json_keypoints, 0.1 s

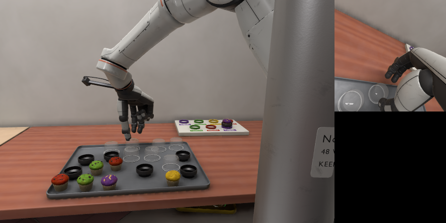R 608 400 876, 3 -2 -100, 96 -27 4, 54, tips 21 29 177, 34 104 178, 9 104 178, -14 57 94, -30 56 85. Base. Camera -215 249 1143, 97 2 -22, 3 -100 0
{"arm": {"points": [603.4, 402.3, 995.8, 571.9, 409.7, 874.4, 643.3, 389.4, 877.4], "thumb": [21.0, 28.6, 176.6], "index": [34.1, 104.0, 177.9], "middle": [9.2, 104.4, 177.8], "ring": [-13.9, 56.9, 93.7], "little": [-30.2, 55.5, 84.5]}, "base": [0.0, 0.0, 0.000]}

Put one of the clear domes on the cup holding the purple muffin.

{"arm": {"points": [602.9, 402.6, 993.5, 570.7, 410.5, 872.4, 642.4, 390.4, 874.9], "thumb": [21.1, 28.6, 176.6], "index": [34.1, 103.3, 177.8], "middle": [9.4, 104.0, 177.6], "ring": [-14.0, 57.1, 93.1], "little": [-29.8, 55.8, 84.4]}, "base": [0.0, 0.1, 0.000]}
